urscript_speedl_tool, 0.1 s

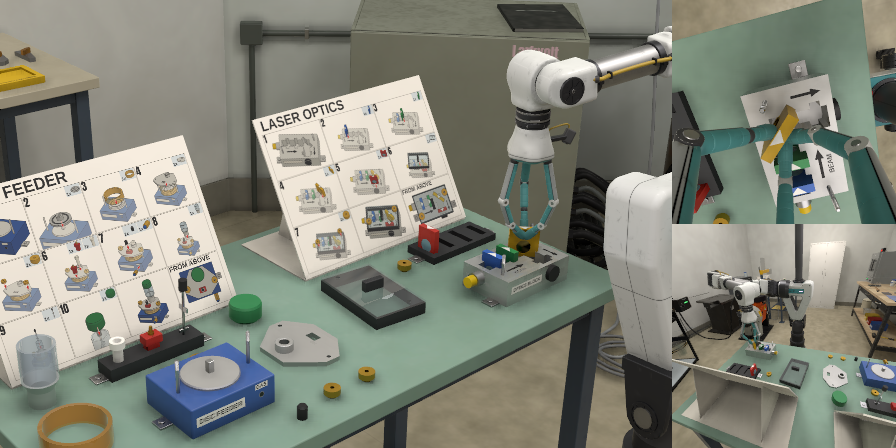R 351 862 1813, 2 100 -2, -6 -2 -100, 4, tips 0 -14 198, 3 4 199, -4 4 198. Base. Camera 946, 1 42 91, 100 -1 0

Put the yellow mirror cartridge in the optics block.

speedl(in_tool([0.000, -0.001, 0.020, 0.00, 0.00, 0.00]), a=5)
rq_move(167)
set_thumb([0.000, 0.000, 0.000])
set_index([0.000, 0.000, 0.000])
set_middle([0.000, 0.000, 0.000])
set_base([0.000, 0.000, 0.00])
